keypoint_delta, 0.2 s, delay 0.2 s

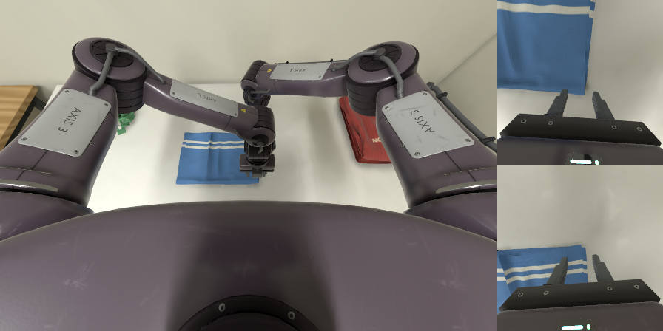R 25 647 449, 0 99 11, 100 0 0, 47. L 26 646 250, 0 100 0, 100 0 0, 47. Base. Head 0 66. Camera 1508, 0 92 40, 100 0 0

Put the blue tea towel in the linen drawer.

R497501500501501499501500499 L497501500 B500500500
